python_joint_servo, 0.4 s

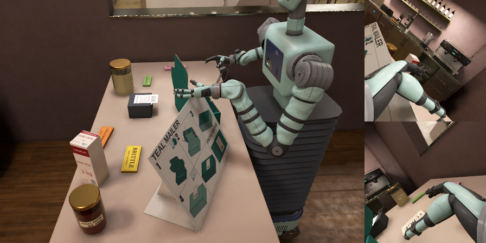R joints -52 40 20 116 18 20 102, 256 -486 148, 83 52 -20, 54 -84 4, 81, tips 13 -10 103, 18 89 104, 3 90 105. L joints 17 10 -21 134 5 -71 131, 489 86 317, 68 -73 -7, -73 -68 5, 81, tips 13 10 103, 18 -89 104, 3 -89 105. Torso joints 268. Base. Camera 587 1045 851, -7 -80 -59, -100 10 -1
right.servo_j([-0.913, 0.703, 0.349, 2.021, 0.323, 0.343, 1.776])
right.gripper.move(0.081)
right.move_thumb(0.013, -0.010, 0.103)
right.move_index(0.018, 0.089, 0.104)
right.move_middle(0.003, 0.090, 0.105)
left.servo_j([0.304, 0.168, -0.360, 2.341, 0.090, -1.233, 2.288])
left.gripper.move(0.081)
left.move_thumb(0.013, 0.010, 0.103)
left.move_index(0.018, -0.089, 0.104)
left.move_middle(0.003, -0.089, 0.105)
torso.move(0.268)
base.move(0.000, 0.000, 0.000)

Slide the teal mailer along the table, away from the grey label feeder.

right.servo_j([-0.886, 0.659, 0.355, 2.089, 0.354, 0.196, 1.775])
right.gripper.move(0.068)
right.move_thumb(0.013, 0.001, 0.104)
right.move_index(0.018, 0.078, 0.105)
right.move_middle(0.003, 0.078, 0.105)
left.servo_j([0.337, 0.163, -0.372, 2.354, 0.084, -1.318, 2.292])
left.gripper.move(0.075)
left.move_thumb(0.013, -0.001, 0.106)
left.move_index(0.018, -0.082, 0.106)
left.move_middle(0.003, -0.085, 0.106)
